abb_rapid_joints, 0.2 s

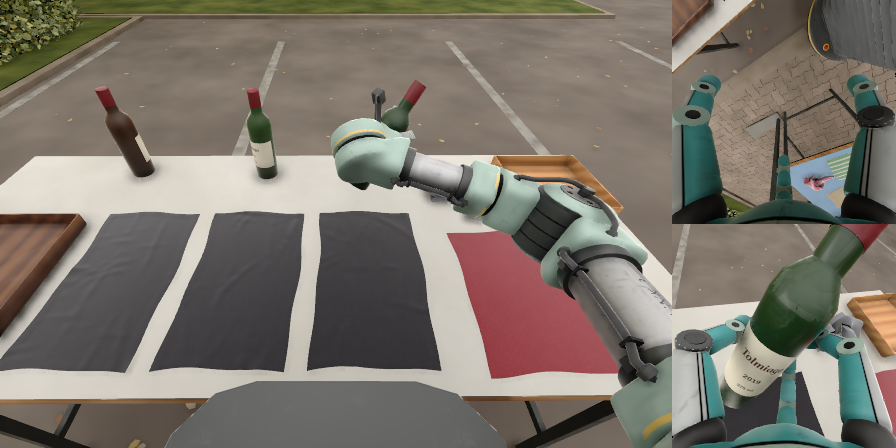R joints 76 16 -76 93 56 -122 -125, 696 -106 1000, 83 -30 -47, -48 -82 -30, 50, tips 0 -48 147, 15 20 143, -18 18 143. L joints 123 24 43 119 5 125 67, 62 503 1172, 0 0 -100, 0 -100 0, 142, tips 0 82 147, 71 -41 147, -71 -41 147. Torso joints 324. Base. Head 0 45. Camera 108 2 1361, 70 0 -71, 0 -100 0
T_ROB_R: MoveAbsJ [76.4,16.2,-76.1,92.7,56.3,-121.7,-125.2], vmax, fine, tool0;
T_ROB_R: g_MoveTo 49.6;
T_ROB_R: Set_thumb [0.0,-47.8,146.5];
T_ROB_R: Set_index [15.5,19.7,142.9];
T_ROB_R: Set_middle [-17.9,18.3,143.3];
T_ROB_L: MoveAbsJ [122.7,24.4,42.9,118.6,4.8,124.5,67.0], vmax, fine, tool0;
T_ROB_L: g_MoveTo 142.1;
T_ROB_L: Set_thumb [0.0,82.0,146.6];
T_ROB_L: Set_index [71.1,-41.1,146.5];
T_ROB_L: Set_middle [-71.1,-41.0,146.5];
Set_torso [324.0];
Set_base [0.0,0.0,0.0];
Set_head [0.1,44.9];

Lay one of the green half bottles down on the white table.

T_ROB_R: MoveAbsJ [75.1,14.1,-70.5,93.3,66.7,-132.9,-116.8], vmax, fine, tool0;
T_ROB_R: g_MoveTo 35.1;
T_ROB_R: Set_thumb [0.0,-18.9,138.6];
T_ROB_R: Set_index [8.5,-4.3,133.9];
T_ROB_R: Set_middle [-4.9,1.3,134.3];
T_ROB_L: MoveAbsJ [122.7,24.5,42.9,118.6,4.9,124.5,67.0], vmax, fine, tool0;
Set_base [0.1,0.2,0.0];
Set_head [0.2,44.9];
